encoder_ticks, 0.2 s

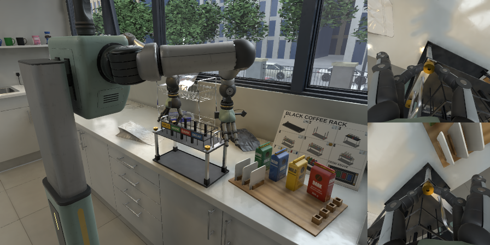R joints 98 44 -114 95 -71 4 -94, 547 -278 205, 0 0 -100, -58 -81 0, 18, tips 0 -20 144, 23 90 139, 0 15 146, -23 90 139. L joints 103 15 -123 93 -60 10 -80, 537 79 204, 0 0 -100, 38 -92 0, 18, tips 0 19 144, 23 -87 141, 0 -16 145, -23 -90 139. Torso joints 870. Base. Camera -325 -874 661, 66 67 -34, 71 -71 -2
3158,2544,750,3123,1244,2092,981,18,0,-20,144,23,90,139,0,15,146,-23,90,139,3221,2220,654,3110,1361,2167,1136,18,0,19,144,23,-87,141,0,-16,145,-23,-90,139,870,0,0,2048

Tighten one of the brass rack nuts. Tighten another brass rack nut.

3141,2548,778,3123,1224,2076,1171,3,0,-17,143,23,91,139,0,11,145,-23,89,139,3242,2209,622,3115,1392,2184,957,3,0,16,143,23,-92,138,0,-12,144,-23,-90,140,870,0,0,2048
